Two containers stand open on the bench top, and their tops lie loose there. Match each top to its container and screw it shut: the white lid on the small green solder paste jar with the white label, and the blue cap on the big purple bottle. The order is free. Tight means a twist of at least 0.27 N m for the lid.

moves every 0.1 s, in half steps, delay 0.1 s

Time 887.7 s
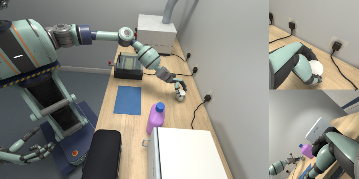C548 R414626295561503579579498439093t515493624i524600625m506600625r490540566e283638286 L590657393545571446427495432043t516486624i525430625m508427625r490457556e484587441

hold
hold
L492496504
R498500500 L492494504
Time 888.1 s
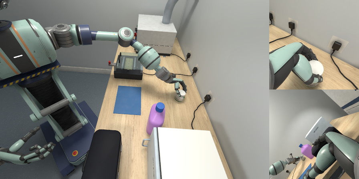C548 R414627295561503579579498439093t515493624i524600625m506600625r490540566e283638286 L590657393545572446427495432043t517486624i525430625m508428625r490457556e484587442

L494494504
R496500502
hold
hold
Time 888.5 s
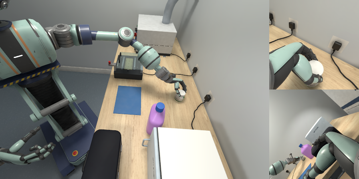C548 R414627294561503579579498439093t515493624i524600625m506600625r490540566e283638286 L590657393545572446427495432043t517486624i525430625m508428625r490457556e484587442

L494498504
L494500504
L494500502
hold
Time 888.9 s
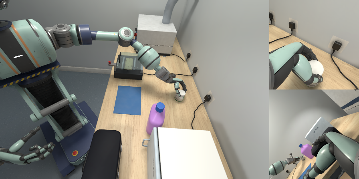C548 R414627294561503579579498439093t515493624i524600625m506600625r490540566e283638286 L590657393545571446427495432043t517487624i525430625m508428625r490457556e484588442

L494500504
hold
hold
L496502504
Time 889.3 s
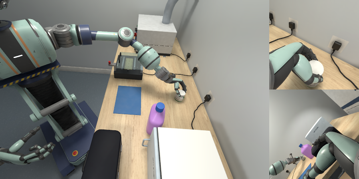C548 R414627294561503579579498439093t515493624i524600625m506600625r490540566e283638286 L590657393545571446427495432043t518487624i525430625m508428625r490457556e484588442

L496506504
hold
L496504504500500502500
hold
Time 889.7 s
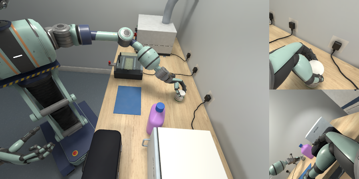C548 R414627294561503579579498439093t515493624i524600625m506600625r490540566e283638286 L589657393545571446427494432043t520487625i525430625m508429625r490457556e484588441

Lt501452483m497523490
Lt499463491i497517495m498518494
Lt499487499i499506499m500506499
L494504504t500501500i501500500m501500500
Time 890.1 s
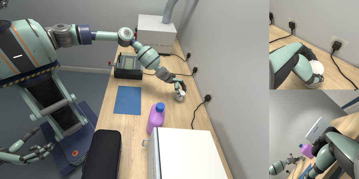C548 R414627294561503579579498439093t515493624i524600625m506600625r490540566e283638286 L589657393545571446427494432044t519489625i525430625m507429625r490457556e484588441

L494502504i500499500m501499500
L494500504t501499500i500498500m501498500
L496498506t500498500
L494494506t501501499i500497500m501496500
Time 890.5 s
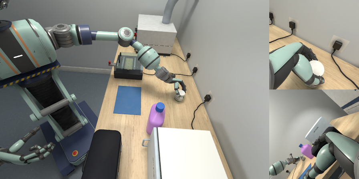C548 R414627294561503579579498439093t515493624i524600625m506600625r490540566e283638286 L589657394544572446427494432048t520491625i525428625m508427625r490457556e484588442

L488484512t499501499i500492500m500493500r500501503
L480470520t497502499i499489500m499491500r500502506
L470456528500500498500t495504500i499488500m498489500r500503507
L460444532t496505500i499489500m498489500r500501506
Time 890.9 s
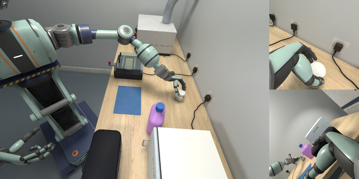C548 R414627294561503579579498439093t515493624i524600625m506600625r490540566e283638286 L585651398545572447427495432063t516494624i524416626m507416625r490460562e482585449

L448436530t498507501i499489500m499489501r500500504
L438434524t499508500i500489500m500489500r500500503
L438438516m500493500r500500502
L442446510500502500500t500503500
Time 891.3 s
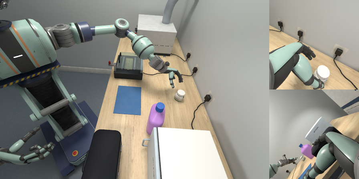C548 R414627294561503579579498439093t515493624i524600625m506600625r490540566e283638286 L573639402545571446427494431083t515502624i524404626m507404625r490460566e475582465

L452458506
L462468506
L478482504500500500500
hold
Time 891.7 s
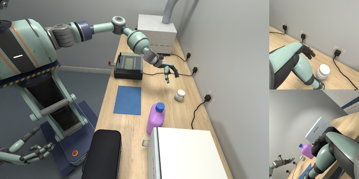C548 R414627294561503579579498439093t515493624i524600625m506600625r490540566e283638286 L567634403545572446427494432084t515503624i524404626m506404625r490460566e470582472

L498498500
hold
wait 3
L500500500
hold
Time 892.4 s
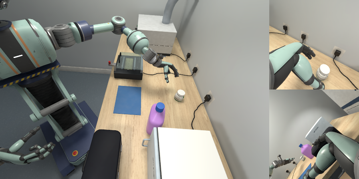C548 R414627294561503579579498439093t515493624i524600625m506600625r490540566e283638286 L567634402545571446427494432084t515503624i524404626m506404625r490460566e470582471

L498500502
hold
hold
hold
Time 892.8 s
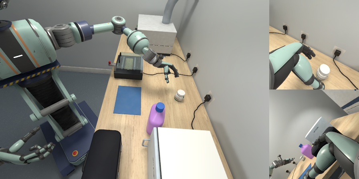C548 R414627294561503579579498439093t515493624i524600625m506600625r490540566e283638286 L567634402545571446427494432084t515503624i524404626m506404625r490460566e470582471

hold
hold
hold
hold
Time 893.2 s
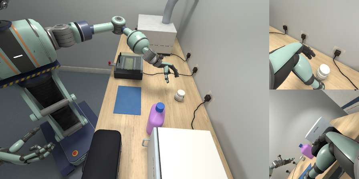C548 R414627294561503579579498439093t515493624i524600625m506600625r490540566e283638286 L567634402545572446427494432084t515503624i524404626m506404625r490460566e470582471

done
